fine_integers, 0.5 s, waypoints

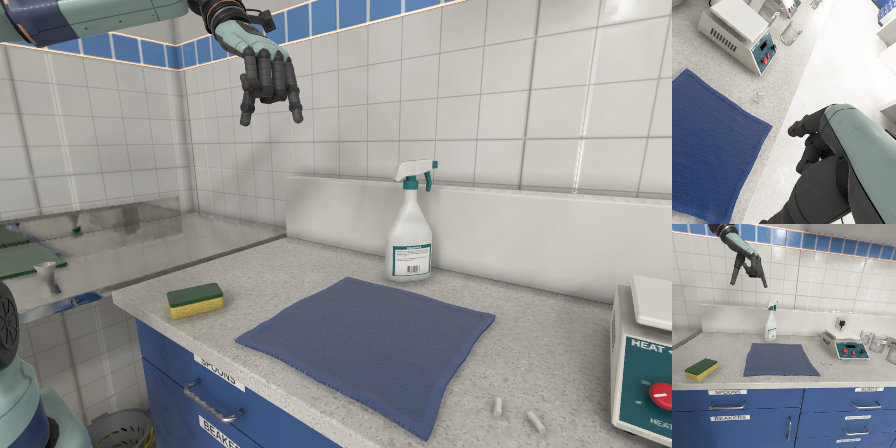R 216 371 1240, 0 0 -100, 100 0 0, 71, tips 15 -12 123, 16 105 124, 6 43 79, -10 39 71, -21 38 66. Camera 634 -13 1202, -59 77 -23, 80 61 -1
21640,37067,123955,22215,22213,4,7138,1512,-1220,12301,1557,10499,12399,594,4337,7889,-1020,3949,7111,-2145,3767,6622

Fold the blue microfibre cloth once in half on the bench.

21756,38406,121972,21072,23299,12,4645,1518,624,12469,1555,8630,12569,594,4337,7389,-1020,4049,6611,-2145,3867,5922
